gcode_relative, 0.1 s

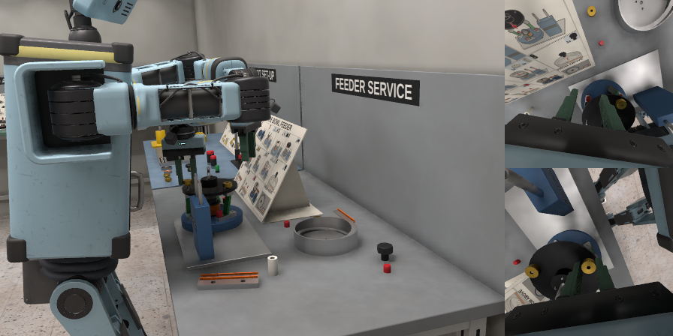R 220 94 158, 0 1 -100, -97 24 0, 25. L 403 117 202, 0 0 -100, -60 -80 0, 41. Base. Camera 101 -1165 494, 23 94 -24, 97 -25 -6

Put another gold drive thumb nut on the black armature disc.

T1 G91 G1 X0.0 Y-0.1 Z-2.2 A0.0 B0.0 C0.0 S1.2
